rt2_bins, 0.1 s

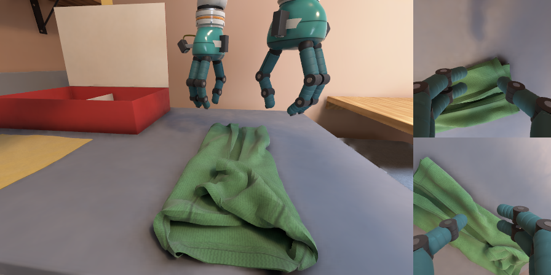R 529 -78 903, -2 0 -100, -76 -65 1, 38, tips 0 -28 145, 12 27 147, -12 27 147. L 623 67 888, 1 1 -100, 90 -44 0, 38, tips 0 28 145, 12 -27 147, -12 -27 147. Base. Head 8 22. Camera 190 13 966, 92 13 -37, 14 -99 0

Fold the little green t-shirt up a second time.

0 137 128 127 128 129 114 179 128 128 128 128 128 128 128 128 128 130 128 127 127 129 136 178 128 128 128 128 128 128 128 128 128 128 128 128 128 128
